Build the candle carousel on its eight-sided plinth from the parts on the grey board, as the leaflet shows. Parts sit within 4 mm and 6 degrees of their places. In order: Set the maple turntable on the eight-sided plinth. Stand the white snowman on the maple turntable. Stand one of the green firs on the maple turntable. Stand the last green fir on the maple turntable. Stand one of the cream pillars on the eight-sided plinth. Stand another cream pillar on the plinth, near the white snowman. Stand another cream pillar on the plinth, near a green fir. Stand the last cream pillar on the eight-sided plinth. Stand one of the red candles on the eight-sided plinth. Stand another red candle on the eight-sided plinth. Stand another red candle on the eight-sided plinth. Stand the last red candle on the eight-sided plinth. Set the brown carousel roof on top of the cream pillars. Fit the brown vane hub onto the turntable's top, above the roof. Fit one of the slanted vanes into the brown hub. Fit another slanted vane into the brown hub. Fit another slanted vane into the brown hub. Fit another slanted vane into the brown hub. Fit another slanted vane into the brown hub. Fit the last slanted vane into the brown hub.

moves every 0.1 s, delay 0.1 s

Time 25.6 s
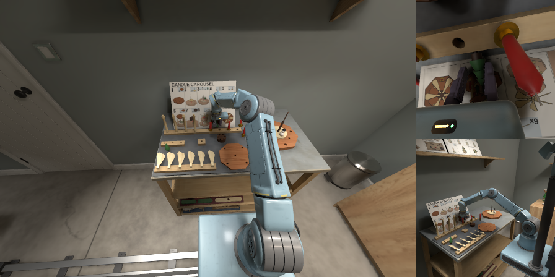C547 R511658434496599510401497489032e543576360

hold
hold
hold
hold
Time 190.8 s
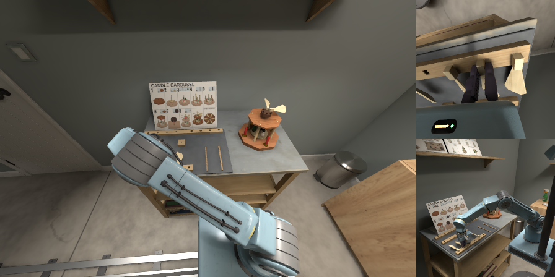C547 R417658349500600493400499494010e465566300

R499475500
R503474501500501500500
R517473506500508500500
R532471512500515500500
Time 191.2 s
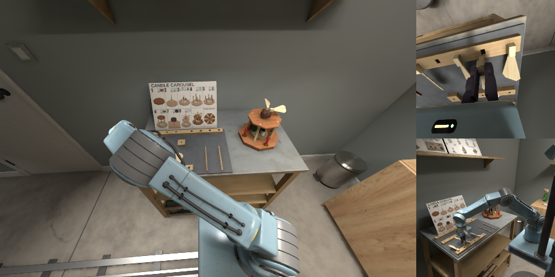C547 R418649349500600493400499495010e467561298

R544466517500521500500
R549463517500523499500
R550462517500524499500
R551462519500524499500
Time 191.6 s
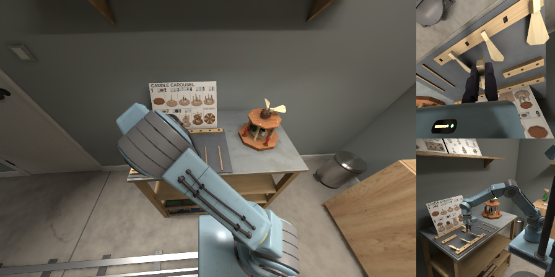C547 R438632356498600494404499528010e477549297

R552464519500524499500e525479496
R554467519500525499500e523482497
R555471520500525499500e523484500
R558476522500525499500e523487503
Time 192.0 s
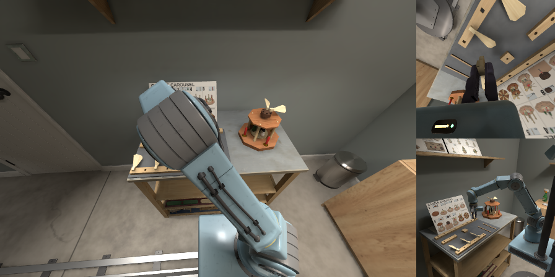C547 R461617365496600495421500561010e489539295

R559483522500525499500e520490506
R560488522500525499500e517493508
R561493522500525499500e514496512
R562497522500525499500e512500515
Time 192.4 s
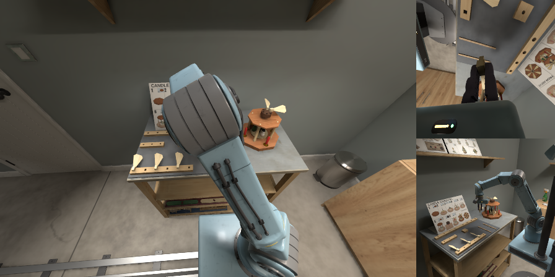C547 R488609375496600497450501587010e498534298

R561499522500524499500e511502518
R562500522500524499500e511505522
R562500523500524499500e511507526
R562499522500524500500e511509529
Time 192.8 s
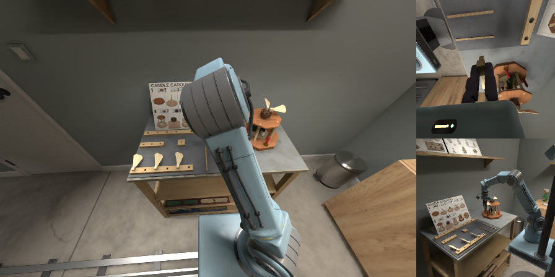C547 R515609384496600498485501599010e504535306

R563500522500524500500
R562500522500524499500
R561500523500524499500
R561500523500524499500
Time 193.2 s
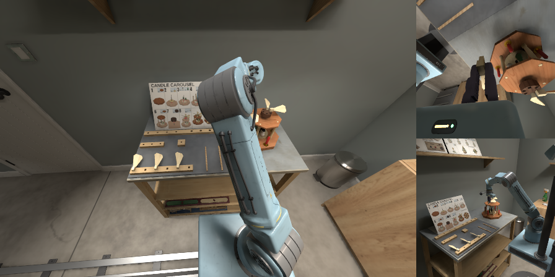C547 R539609393496600499518502598010e510540320

R561500522500523499500
R561500522501523499500
R560501521501523499500
R555501520500522500500
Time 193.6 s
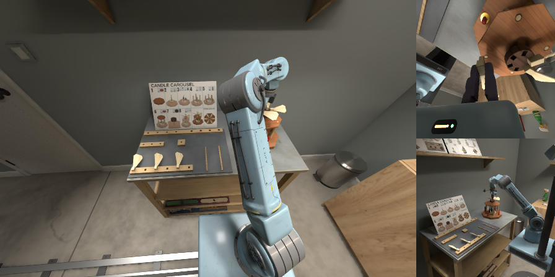C547 R570609404497600500556502583010e521548337

R541500515500516500500
R529500510500511500500
R513500505
hold
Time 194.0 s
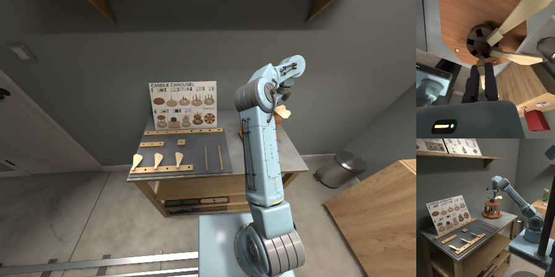C547 R586609410496600500573503568010e535556347

R499500500500500499500
hold
hold
hold
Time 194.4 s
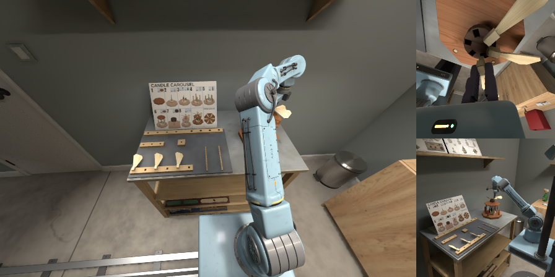C547 R586609410497600500573502568010e535557348

R501502500501500501500e498503502
R501504500e498503502
R501506500501500501500
R500505499
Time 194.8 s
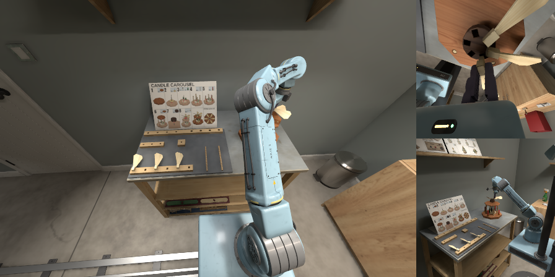C547 R587610410496600501573502568010e535557348

R500505500
R499505501
R500505500
R500504500
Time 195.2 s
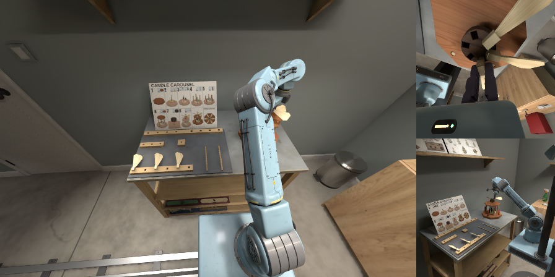C547 R587613410496600502573502568010e535558349

R500504500
R500505500
R499505500
R499504500
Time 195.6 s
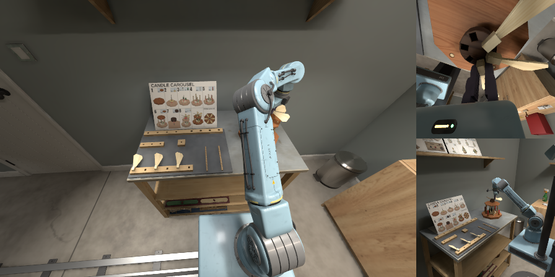C547 R587615410496600502573502568010e534558349

R500503500
hold
hold
hold
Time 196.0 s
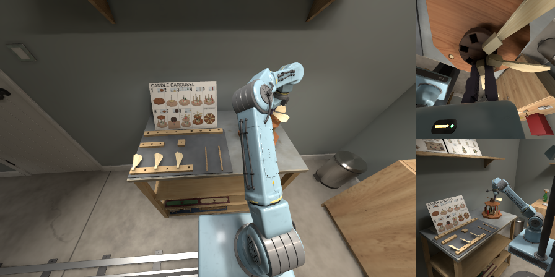C547 R587616410496600502573502568010e534559349

R500500500500500500510
R500500500500500500504
hold
R500498500
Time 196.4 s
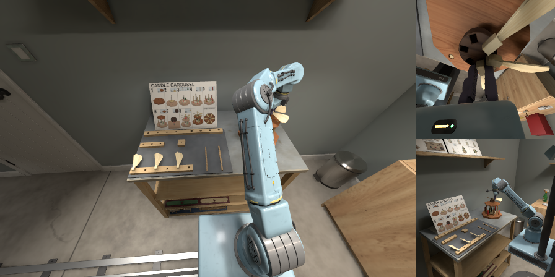C547 R587616410496600502573502568015e534559349

R500490500
R500482500
R500479500
R497482499500499500511
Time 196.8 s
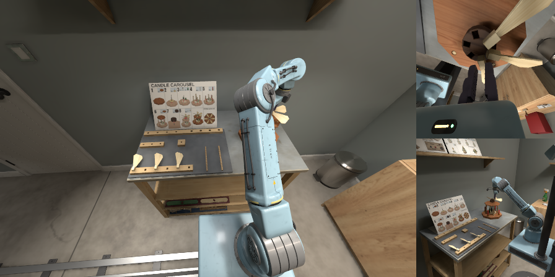C547 R587610410496600502573502568015e535557348

R481493494500493500500
R462505488500485500500
R449511483500480500500
R443513481500479500500
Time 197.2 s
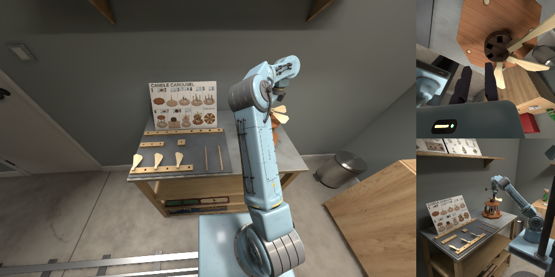C547 R575609407495600501561502579026e530552343

R440514480500478500500e462485471
R441514480500478500500e466488472
R441515480500477500500
R442514480500478500500
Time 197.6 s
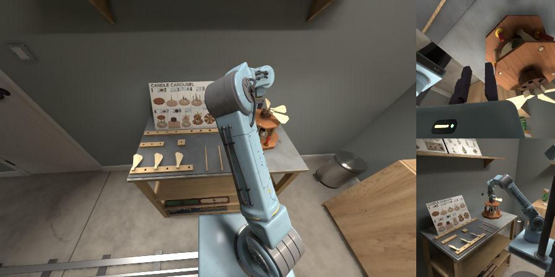C547 R552615399495600501535501594026e513545330

R441514480500478500500
R441514480499477501500
R441514480499477501500
R442515481500478500500
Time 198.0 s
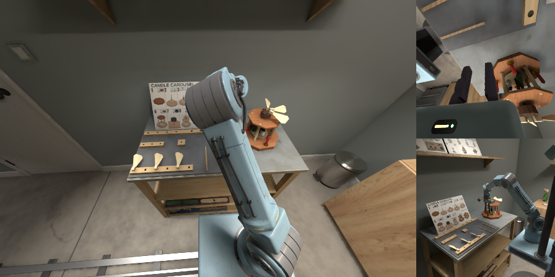C547 R523622389495600499497501600026e504541318

R440515480500478500500e479500479
R441514481500478500500e480502482
R441515480500477501500e481503483
R441514480500478501500
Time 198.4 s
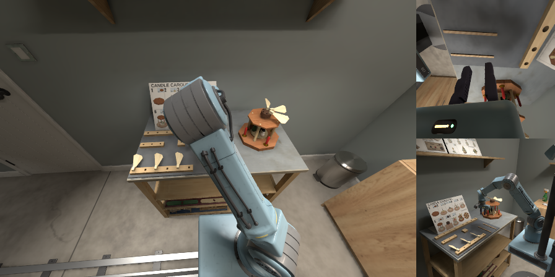C547 R496628380496600498463501593026e495541309

R441514480500477500500
R441515481500477500500
R441515481500478501500
R441514480500478501500
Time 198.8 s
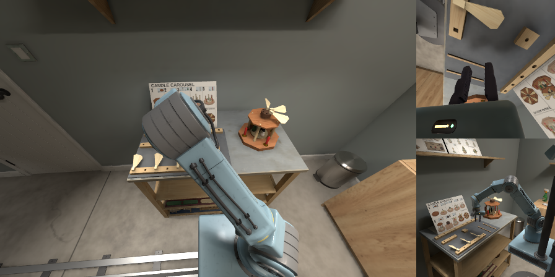C547 R470635371496600496434500575026e487544303

R440515480500477501500
R440515480500477501500e477519493
R442515481500478500500
R441514480500477500500
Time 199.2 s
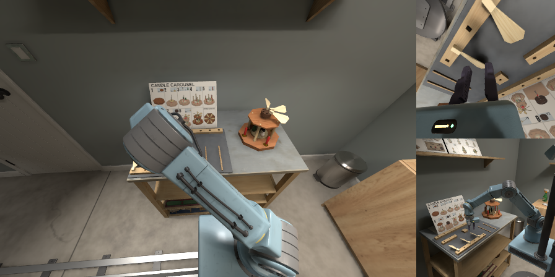C547 R444641362497600495412500547026e478550300

R442514481500478501500
R442515480500478501500
R444515481500479500500
R448513483499480500500
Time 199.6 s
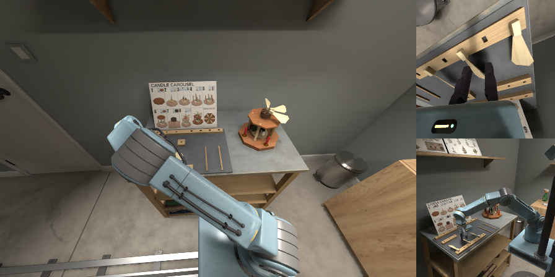C547 R418647353499600494401500515026e468561299

R460510487499485501500
R474507492500490501500
R487503496
hold
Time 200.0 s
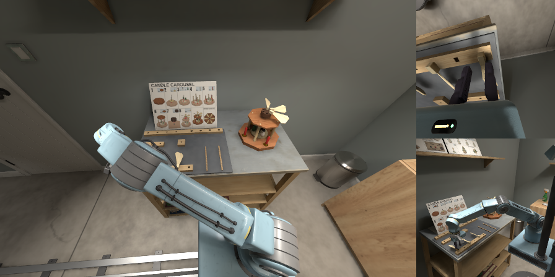C547 R403651348500600493400500495026e461573300

hold
hold
R501509501
R502517501
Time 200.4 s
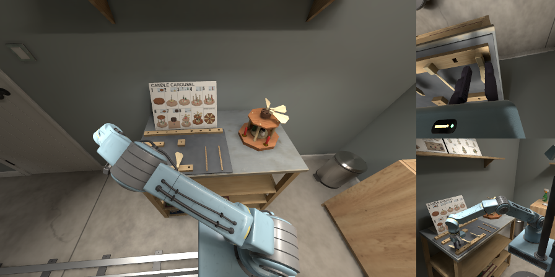C547 R402651348499600493400499494026e460573300

R502517500499500500500
R502511500e498504499
R502505500e498501497
hold
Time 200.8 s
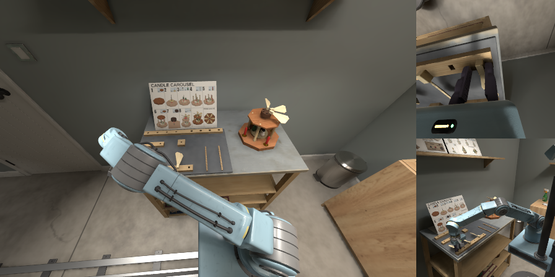C547 R403658348499600493400499494026e459576301

hold
R500501501500500500474
hold
R500500500
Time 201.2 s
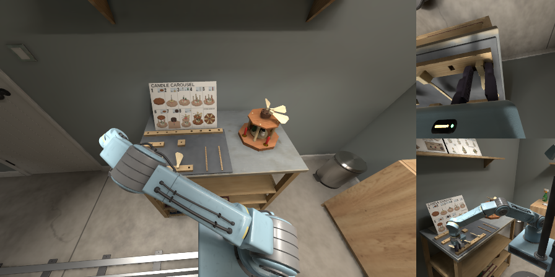C547 R403658348499600493400499494018e459576300

hold
hold
hold
hold
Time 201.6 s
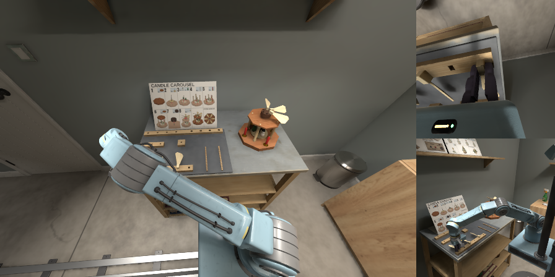C547 R403658348499600493400499494011e459576300

hold
R500489500
R500479500
R500475500
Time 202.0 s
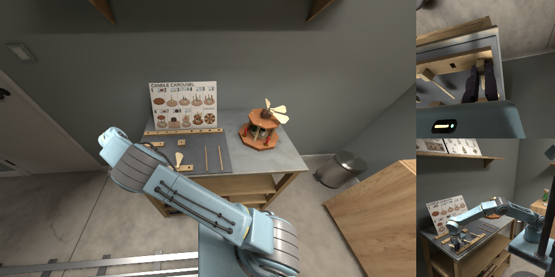C547 R403655348499600493400499494010e459575300

R503478501500502500500
R520483507500511500500
R539486513501522500500
R553487518501530500500
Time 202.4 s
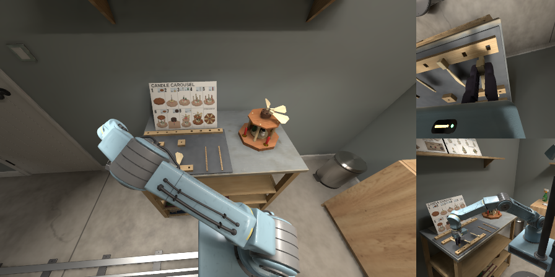C547 R410647350498600493400499506010e463569299

R558487519500533499500
R561486520500534499500e519475495
R561486520500535499500e518479495
R561487520500535499500e517482499
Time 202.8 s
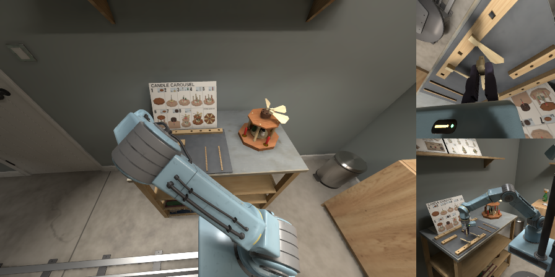C547 R435641359496600495416499554010e472555297

R562487521500535499500
R561486520500534499500
R561486520500534499500
R561487521500535499500
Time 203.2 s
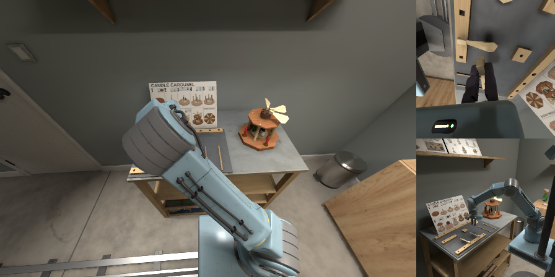C547 R459635367495600497449500586010e480547297

R560487520500534498500
R561486520500534499500e509498512
R561487520500534499500
R561487521499535499500
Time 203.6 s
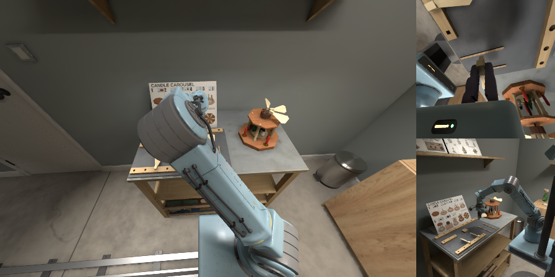C547 R490629377496600500507501600010e485544302

R561487521499535499500
R561487520500534499500
R561487520500534499500
R560487520500534500500
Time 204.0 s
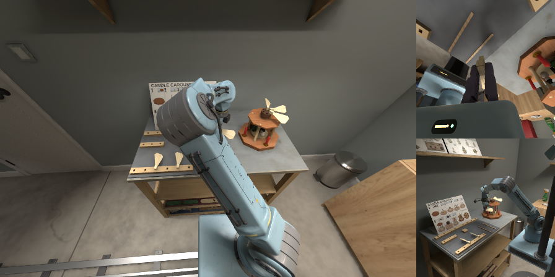C547 R517623386497600501557501582010e490546312

R560487520500534500500
R561487520499535500500
R562487520499535500500
R562487520500534500500
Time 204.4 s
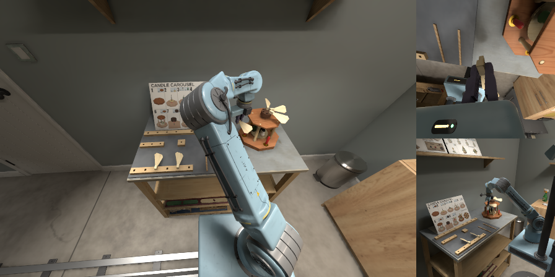C547 R544617395497600501591503541010e499550326

R560487520500533500500e531519537
R558487520500533500500
R554489518500531500500
R541491513500523500500
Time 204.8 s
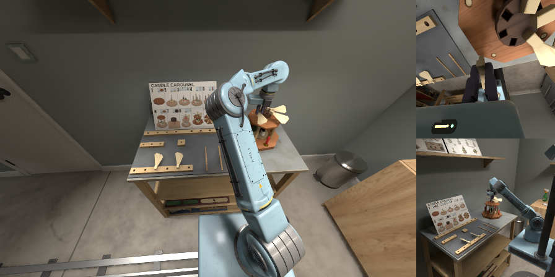C547 R570611404497600501600503491010e513558342

R527494509500515500500
R513498505500508499500
R504499501
hold
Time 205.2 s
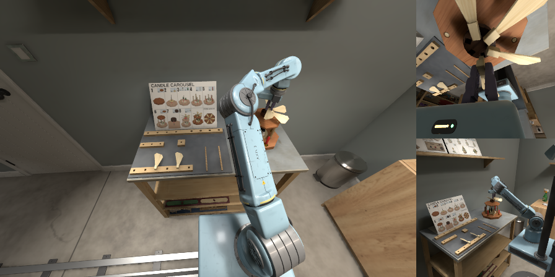C547 R581609407498600501595503470010e523562349

R500500500
hold
R500503500
R500505500500501501500
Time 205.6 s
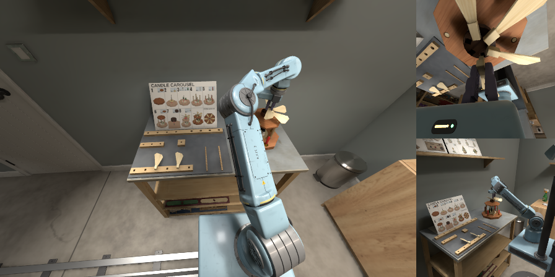C547 R581609407498600502596502471010e523562349

R500505500
R500505500500501500500
R499505500
R499505500
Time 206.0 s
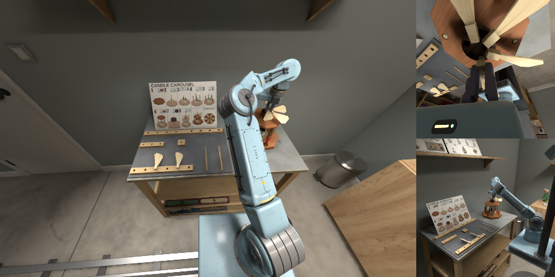C547 R581611407497600502595503469010e523563350

R500505500
R500505500
R500507500
R500508501
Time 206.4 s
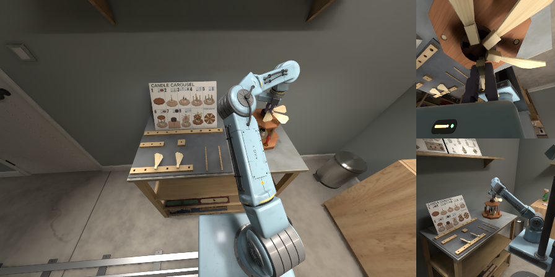C547 R581613407497600502595503469010e522564350

R500505500
R500504500
R499503500
hold
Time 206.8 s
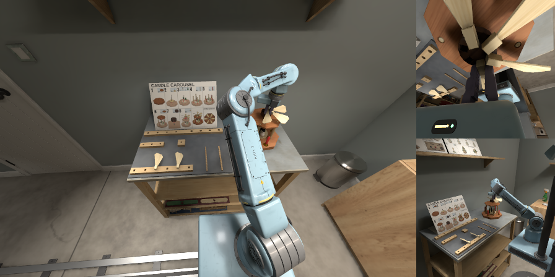C547 R581616407497600502595503469010e522565351

R500501500
hold
hold
R500501500500500500510
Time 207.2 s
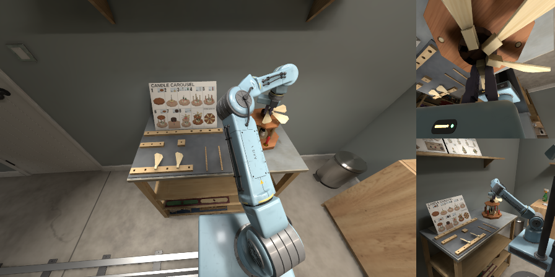C547 R581616407497600502595503469010e522565351

R500500500500500500504
hold
hold
R501497500
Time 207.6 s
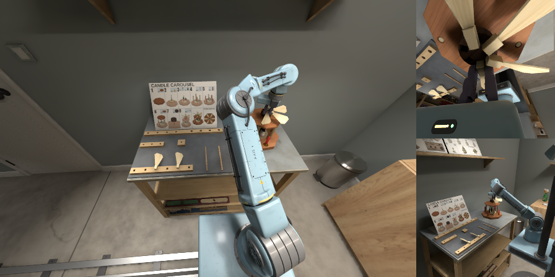C547 R581616407497600502595503469015e521565351

R501490500
R500482500
R500479500
R497481498500498500511
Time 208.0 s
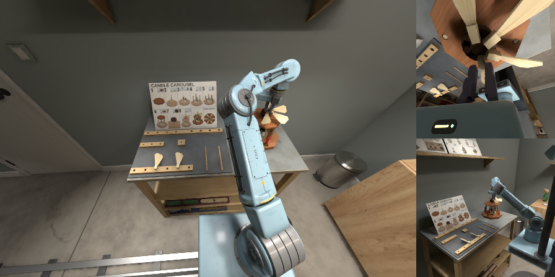C547 R581610407497600502595503469015e523563350

R482494493500488500500
R464507486500476500500
R450514482500467499500
R446516479501463500500e461483468
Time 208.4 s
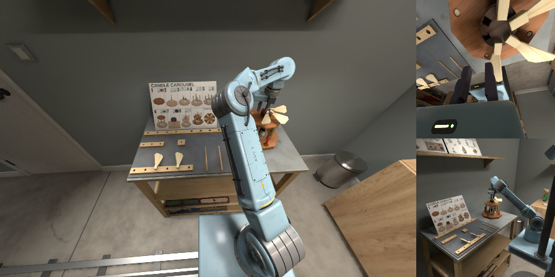C547 R573609404497600501599503487026e518558344

R445516479501463500500e466484466
R444517479500463500500
R443517478500462500500
R444517479500463500500
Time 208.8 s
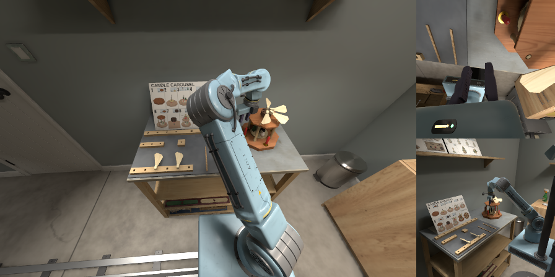C547 R545617394497600501587502550026e502550329

R444517479500462500500
R444516479500463500500
R444516479500463501500
R444517479500463501500
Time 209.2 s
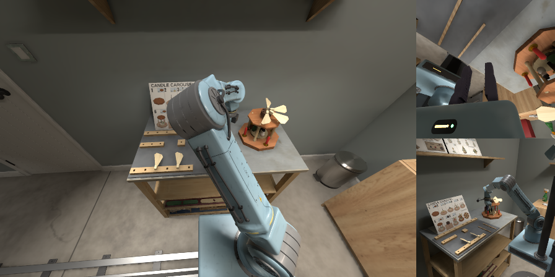C547 R520624384497600500545501589026e495544314

R444517479500463501500
R443517478500462501500e489498481
R444517479500462501500
R444518479500462501500
